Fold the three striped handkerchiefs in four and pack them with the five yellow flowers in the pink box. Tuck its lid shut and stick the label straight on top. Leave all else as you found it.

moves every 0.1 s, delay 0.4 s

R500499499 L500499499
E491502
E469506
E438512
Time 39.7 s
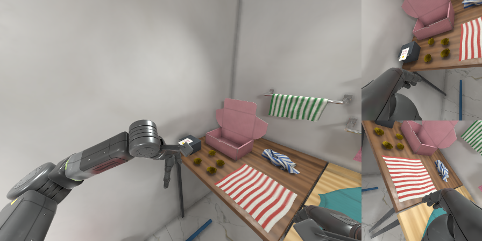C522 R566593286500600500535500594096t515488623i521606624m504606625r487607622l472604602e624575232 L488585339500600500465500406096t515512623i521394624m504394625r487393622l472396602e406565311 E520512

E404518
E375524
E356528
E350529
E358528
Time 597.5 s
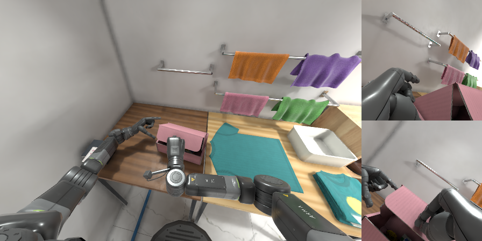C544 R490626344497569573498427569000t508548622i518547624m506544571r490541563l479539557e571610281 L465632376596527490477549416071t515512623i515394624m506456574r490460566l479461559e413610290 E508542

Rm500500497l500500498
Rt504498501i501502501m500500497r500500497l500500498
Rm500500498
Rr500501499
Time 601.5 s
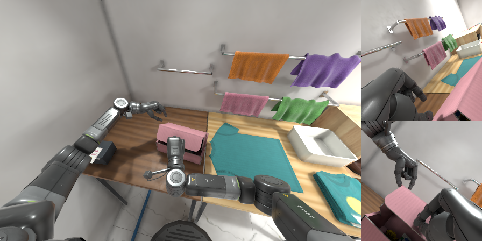C544 R490626344497569573498427569000t509548621i520547624m506544568r490541561l479540555e571610281 L477617383559581503427554458010t515475625i516442626m506456574r490460566l479461559e409595300 E508542

Ri501503501 L521501496506503507500t500494500
L521502496506502507500
Rt502497501 L521502496507502508500t500495500
L519503496507502508500t500494500
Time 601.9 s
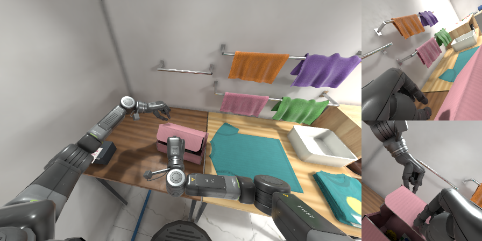C544 R490626344497569573498427569000t509547620i520546624m506544569r490541561l478540555e571610281 L484618382550586508421550465000t515468624i517451625m506456574r490460566l479461559e410595302 E508542

L518503496507503508500t500493500
Rr500500499l501500499 L517504495506503507500t501497499i500499500e504496505
Rm500500499 L516504495506503507500i500499501
L513507492
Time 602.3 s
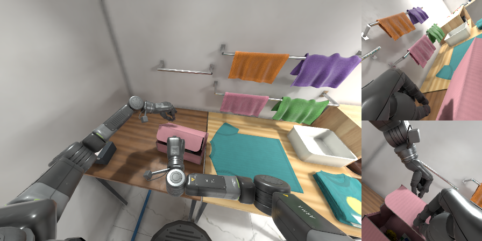C544 R490626344497569573498427569000t509547620i521546624m506544569r490541561l478540556e571610281 L491619381542590515415545472000t515464625i517452625m506456574r490460566l479461559e412594303 E508542

L510511489502501503500t500494498i500503499
L506512487501500501500t501492498i501506498m500500497r500500498l500499498
L504510489i501507498r500500497l501500497
L502506492t501495499i501505499m500500497r500500497l501500497
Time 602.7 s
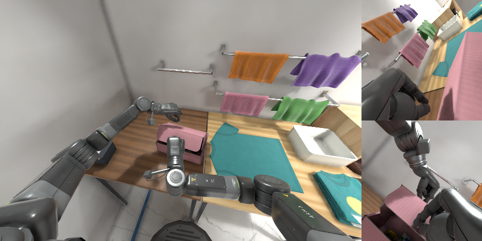C544 R490626344497569573498427569000t509547620i521546624m506544568r490541561l479540555e571610281 L497621380534592521410538479000t515462625i517449625m506456574r490460566l479461559e414593305 E508542

Lm500500497r500500497l500499498
Ri501503501 Lm500500497
Lt501498499i500502499m500500499r500499499
L501499499i500501500m500500501r500499501l501500501
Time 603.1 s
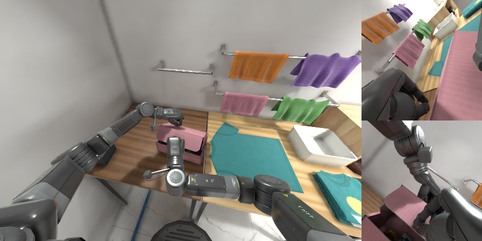C544 R490626344497569573498427569000t509547620i521546624m506544568r490541561l479540555e571610281 L499626376533592522409537480000t515460624i517449625m506456572r490460564l479461557e413595303 E508542

Rt502499500i501501501 Lm500500502r500500502l501501502
Rt502503498i501497499m500500499r499501499l500501499 Lm500500502
Rt502500500i501501500m500500497r500500497l500501498 Lt501495499i501503499m500500501r499500500
R501500499501500500500t502497501i500504501m500501498r500501498 Lm500500499r500500498l500500499
Rt502500501i499501500 Lm500500498r500499498l500499498
R501502499501500500500t503502501i499500500 L501500498t501498499i500501500m500500499l500499499
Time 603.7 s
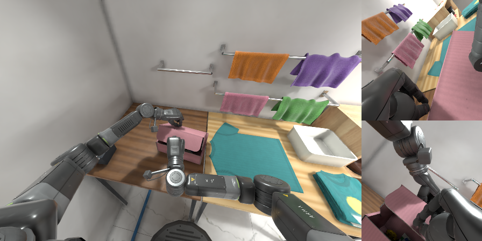C544 R490626344497569573498427569000t510547620i522546624m506544568r490541561l479540555e571610281 L499627376533592522409537480000t514461624i517450625m506456570r490459563l479460557e413596303 E508542

R501503499502500500500t504504500i499498499m500500498r499501499l500501499 L501501498t501499499i500499500m500500501r500500501l500500501
R501504500t504505500i499497499r499501498 L501502498t501497498i500501499
R501504500502500500500t504503500i498498499m500500498 L501502498t501495498i501505498m500500501r500500501
R501504500502500500500t504501501i498500500m500501500 L501502498t501491497i501509497m500500497r500499498l500500498
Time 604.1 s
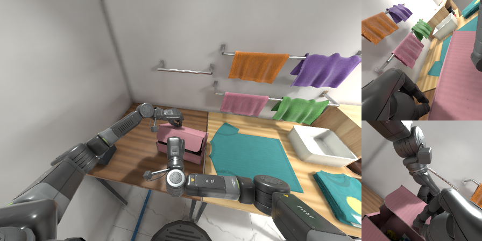C544 R490626344497568573498427568000t510547620i521545624m506544566r490542558l479541553e571610281 L499627376533592522409537480000t514461625i518450625m506456570r490459562l479460556e413596303 E508542

R501504500503500500500t504497502i498503501m500500502r500499502l501499501 L501502498t502494499i501507498r500500497l501499498
R502504500t504495502i499504501m500499505r500498504l501498503 L501501498t501498500i500503499m500500497r500500497l501499498
R502505500502500500500t504494502i500504501m500499506r500498506l501498505 L501501498r500500498l500499498
R502504501502500500500m500499506r500499505l500499505 Ll500500499
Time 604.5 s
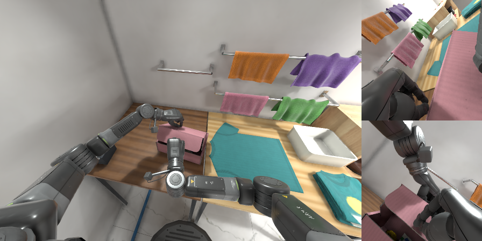C544 R490628345498566575498425566000t510549621i520546624m506544564r489543557l478542552e571611280 L499627375533592522409537480000t514460623i518449625m506456571r490459563l478460557e413596303 E508542

R502504501502500500500t504496501m500500504r500500504 L500500498
R502504501502500500500t504497501i501504501e499499501 L500500498r500500501l500501501
R502505501502500500500e499499501 L500500498i501503499m500500501
R502504501502500500500t503498501i501503501m500500499r500500499l501500499 L500500498t502499499
